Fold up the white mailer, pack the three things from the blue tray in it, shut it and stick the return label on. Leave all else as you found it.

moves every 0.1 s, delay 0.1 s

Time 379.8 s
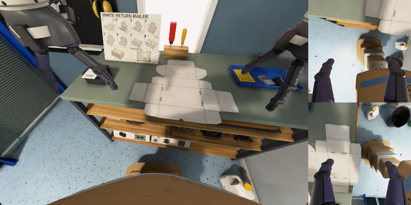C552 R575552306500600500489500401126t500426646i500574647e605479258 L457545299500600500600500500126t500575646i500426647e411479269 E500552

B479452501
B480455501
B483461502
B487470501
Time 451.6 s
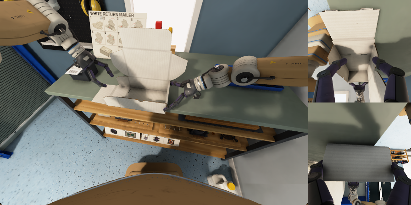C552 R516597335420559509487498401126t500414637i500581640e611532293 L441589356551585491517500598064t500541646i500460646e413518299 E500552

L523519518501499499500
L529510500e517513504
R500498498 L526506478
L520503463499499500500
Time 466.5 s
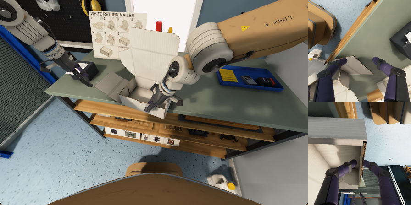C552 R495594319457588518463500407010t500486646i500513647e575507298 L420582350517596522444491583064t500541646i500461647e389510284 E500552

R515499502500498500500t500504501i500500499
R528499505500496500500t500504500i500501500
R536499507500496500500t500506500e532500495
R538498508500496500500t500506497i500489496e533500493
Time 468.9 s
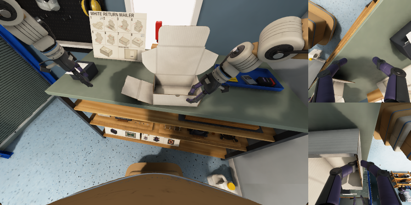C552 R542593329454588508483500401000t500495645i500507646e613512286 L420582350517596522444491583064t500541646i500461647e389510284 E500552

R496498498 B501496499
R495498497 B502495499
R493499497 B502493499
R490499497501499500500 B502491499
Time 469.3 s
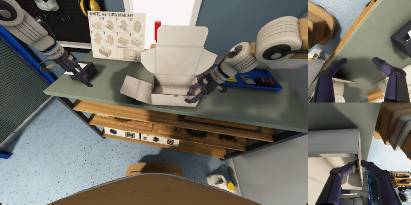C552 R540593329454588508483500401000t500495645i500507646e611511287 L420582350517596522444491583064t500541646i500461647e388510284 E500552

R489498497 B503490498
R488498497 B504489498
R487499496 B504487498
R485499495500499501500 B503486498
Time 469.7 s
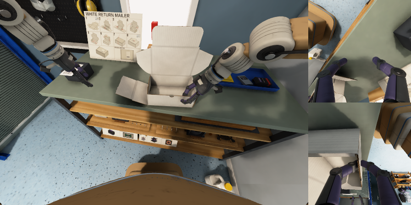C552 R535593328454589508484500401000t500495645i500507646e608511289 L420582350517596522444491582064t500541646i500461647e388510284 E500552

R485499495 B504486497
R483498495e486497507 B504485497
R483498496 B504484497
R484498495 B504485498
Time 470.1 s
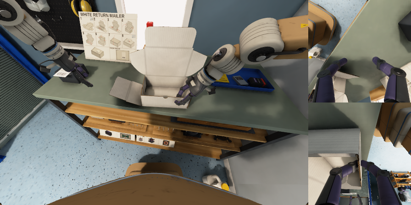C552 R527594327454588507485500401000t500495645i500507646e603511291 L420582350517596522444491583064t500541646i500461647e388510283 E500552

R484499494500499500500 B505485498
R484499495 B505485497
R484499495 B504485497
R486498495 B503486498
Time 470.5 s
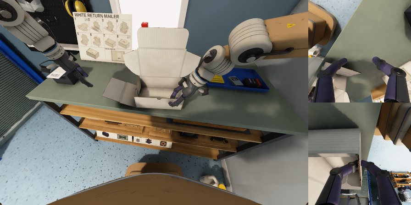C552 R520594325454588507485500401000t500495645i500507646e598510293 L420582350517596522444491583064t500541646i500461647e388510283 E500552

R487498495 B503487498
R488499496 B503488498
R490499497500499500500 B503490498
R491498497 B503492499
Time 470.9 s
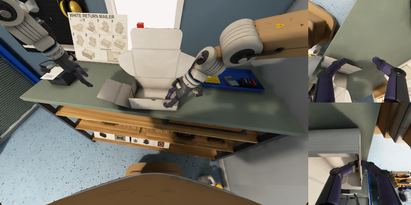C552 R514594323454588507486500401000t500495645i500507646e594510295 L420582350517596522444491582064t500541646i500461647e388510284 E500552

R493498497 B502493499
R494499497 B501495499
B501497499
R499498498
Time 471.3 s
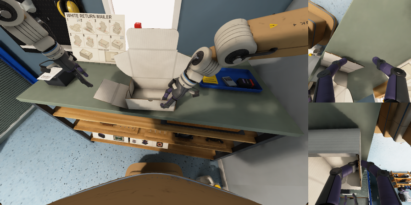C552 R511594323454588506486500401000t500495645i500507646e591510296 L420582350517596522444491583064t500541646i500461647e388510284 E500552

hold
Rt500523486i500464476
hold
hold
R501500499 L501503497500503494500
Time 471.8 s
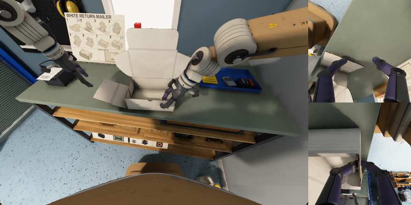C552 R511594322454588506486500401000t500495645i500507646e591510297 L420582350517596522444491583064t500541646i500461647e389510284 E500552

R501501499 L500508496499506487500
R500501499 L499511495499507484500
R500501499 L499511495499507484500
L500511495499507484500
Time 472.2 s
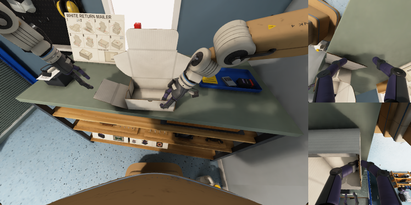C552 R511594322454588506486500401000t500495645i500507646e591511297 L421586349533593519450500586064t500541646i500460647e384515282 E500552

L500511495499507483500
L500510495499507483500
L500511495499508483500
L500511495499507484500
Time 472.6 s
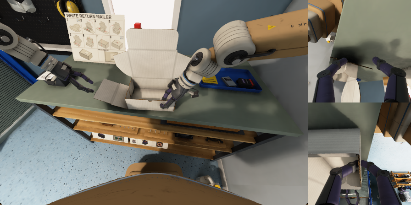C552 R511594323454588506486500401000t500495645i500507646e591511297 L421591347556582512461513591064t500541646i500460647e380523281 E500552

L501511495499507484500
L508512495500507485500
L517511496501505487500
L524505496501503490500
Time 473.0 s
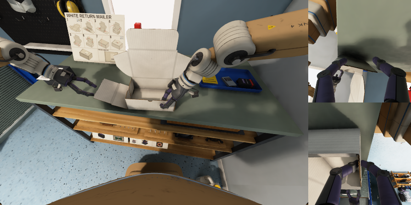C552 R511594323454588506486500401000t500495645i500507646e591511297 L422596345575566504476522595064t500541646i500460647e382531285 E500552

L527497496501502493500
L526485497
L522473497500499500500
L521469496498497505500
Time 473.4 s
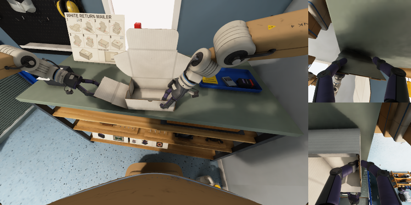C552 R511594322454588506486500401000t500495645i500507646e592511297 L433595344582557502482523596064t500541646i500460647e381536285 E500552

L523470496496496510500
L524474497495495514500
L523478497495494516500i500499500
L521482496495494515500
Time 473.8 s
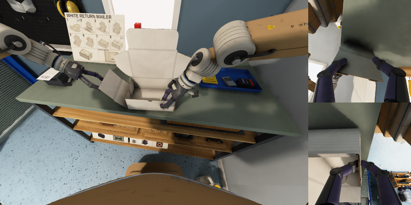C552 R511594323454588506486500401000t500495645i500507646e592511297 L442583344573568503473525593064t500541646i500460647e381528284 E500552

L520484495495493516500
L520486495495493516500
L520488496496493515500
L519490496496491515500
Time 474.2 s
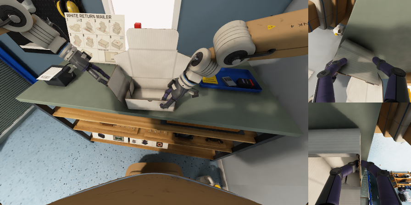C552 R511594323454588506486500401000t500495645i500507646e591511297 L450577342555584504457523587064t500541646i500460647e389518288 E500552

L519491495497490515500e533475509
L519492495497491514500e536473507
L517493495497492513500e537477506
L511496497498495508500e525488504
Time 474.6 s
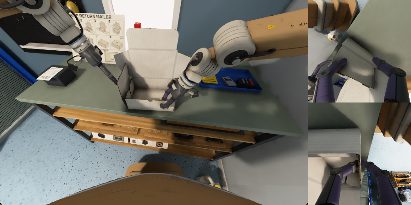C552 R511594323454588506486500401000t500495645i500507646e591511297 L457574341534594506442517579064t500541646i500460647e402508291 E500552

hold
hold
hold
L505499497498493502500e509497501
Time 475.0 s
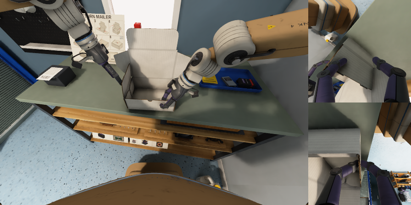C552 R511594323453588506486500401000t500495645i500507646e591511297 L460573341528596505437514576064t500541646i500460646e408504292 E500552

L509499495496486504500e516493502
L511499494496484504500e518492502
L511501494495483504500e519494502
L511502494495483504500e520497503
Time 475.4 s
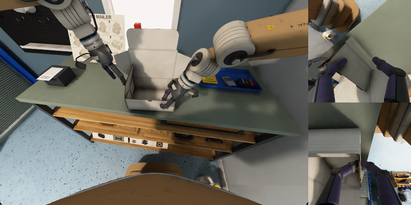C552 R511594323453588506486500401000t500495645i500507646e591511297 L463574339523597505425514564063t500541646i500461646e412502292 E500552

L512504494496483504500i500498501e518501505
L514506493496483503500e516502504
L513509492496483501500i500496501e513503504
L511511492495483497500e501508505
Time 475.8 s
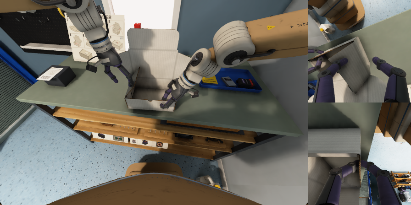C552 R511594323454588506486500401000t500495645i500507646e591511297 L468576337516599503410514541062t500541646i500462647e420501294 E500552

L509513493495484493500
L508515493494486490500i500494500
L507516494494489487500
L505517495495492486500i500495500
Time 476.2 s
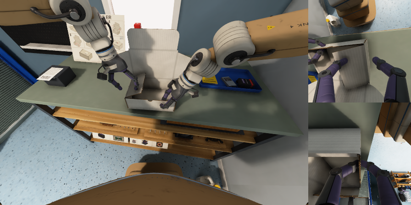C552 R511595323453588506486500401000t500495645i500507646e591511297 L472582334524597500405524518063t500541646i500461647e416506296 E500552

L503516496496494486500i500496500
L502509497497497491500
L501502498499499497500i500499500
Ri500464475
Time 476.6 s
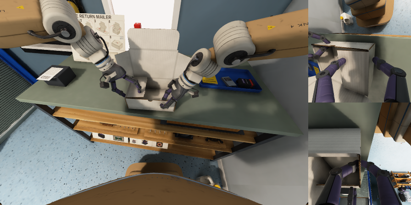C552 R511594323454588506486500401000t500495645i500507646e591511297 L474588333542591497409542506067t500541646i500457647e406516296 E500552

Li500501500
L500500499500500501500t500495500i500504500
L502502500501501506500i500505500
L503503501501501512500t500495500
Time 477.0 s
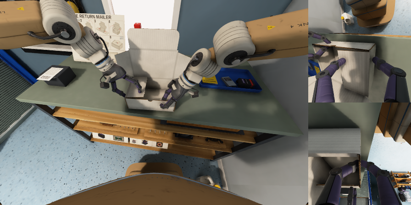C552 R511595323454588506486500401000t500495645i500507646e591511297 L474588333542591497409542506067t500540646i500457647e405517297 E500552

L504501501501501514500t500501500i500505500
L504498500502500514500i500505500
L503498499502500514500i500505500
L501501498501500514500i500505500
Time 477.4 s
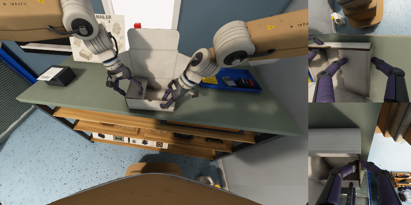C552 R511595323454588506486500401000t500495645i500507646e591511297 L475589334525597498403525508061t500538646i500460647e418512298 E500552

L501502498501500514500i500505500e538490498
L501503499502500514500i500505500
L499504499502500510500i500505500
L498505499501500505500i500505500
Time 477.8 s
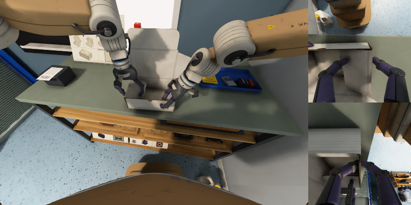C552 R511594323453588506486500401000t500495645i500507646e591511297 L475590334504600499400504508058t500539646i500464647e433507298 E500552

L496506499i500505500
L496506499
L497506499i500505500
L497505499i500501500
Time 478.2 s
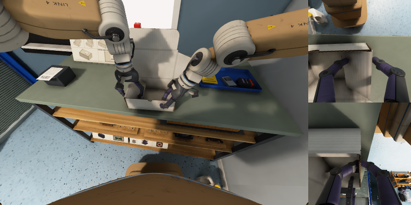C552 R511594323453588506486500401000t500495645i500507646e591511297 L474593334500600500400500508057t500539646i500465647e435508298 E500552

L497503499t500494499i500509498
L497503499
L496503499t500495500
L496502499i500507499
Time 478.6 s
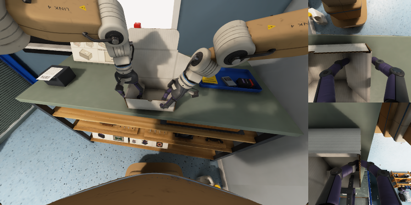C552 R511594323453588506486500401000t500495645i500507646e591511297 L474595334500600500400500508050t500534645i500468646e434509299 E500552

L496502499
L496502498
L496501498t500496500i500509499
L497501499
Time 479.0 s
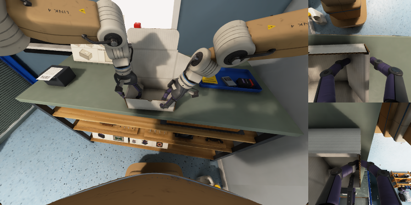C552 R511594323453588506486500401000t500495645i500507646e591511297 L472596334500600500400500508047t500533645i500469646e433510299 E500552

L497501499t500496500i500509499
L496500499t500497500i500510499
L496500499t500497499
L496500499t500497499i500510498
